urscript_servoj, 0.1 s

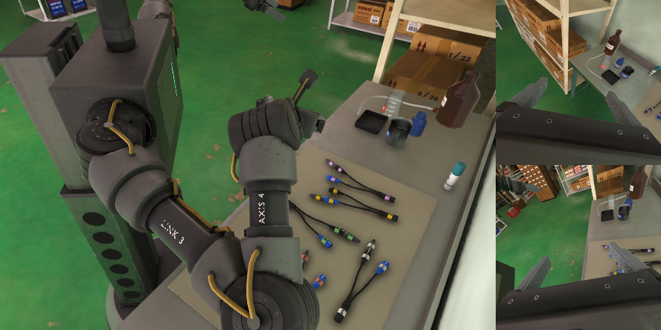R joints 79 50 -41 142 -62 2 -54, 420 -102 315, 31 84 -45, 91 -40 -13, 110. L joints 31 104 2 137 -68 -13 -42, 451 498 342, 84 10 -53, 7 -99 -8, 110. Torso joints 679. Base. Camera 288 -712 721, 4 74 -67, 100 -5 0
servoj([1.3765, 0.8780, -0.7170, 2.4871, -1.0761, 0.0359, -0.9403]) # right
rq_move(0) # right
servoj([0.5446, 1.8167, 0.0306, 2.3940, -1.1814, -0.2222, -0.7401]) # left
rq_move(0) # left
set_torso([0.679])
set_base([0.000, 0.000, 0.0000])

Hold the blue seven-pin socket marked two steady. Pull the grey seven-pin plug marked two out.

servoj([1.4101, 0.8540, -0.7483, 2.4761, -1.1218, 0.0186, -0.8731]) # right
rq_move(12) # right
servoj([0.7187, 1.7802, -0.2275, 2.3879, -1.0821, -0.2482, -0.8532]) # left
